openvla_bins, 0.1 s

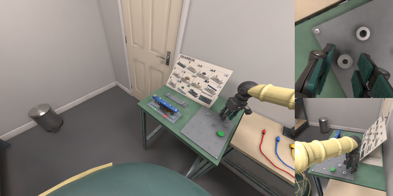R 525 120 742, 0 72 69, -100 6 -6, 38. Camera 640, 0 -73 -69

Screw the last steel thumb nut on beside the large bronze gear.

127 130 129 128 128 128 87
